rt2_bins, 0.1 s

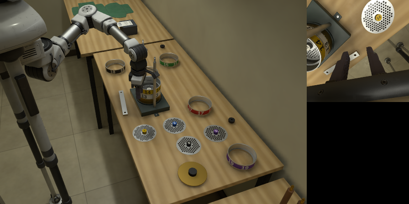R 583 -221 181, 0 1 -100, -78 -63 -1, 36. Base. Camera -58 -1079 1034, 49 58 -65, 76 -65 0

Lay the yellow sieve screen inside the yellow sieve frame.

0 123 119 118 129 128 143 172 128 128 128
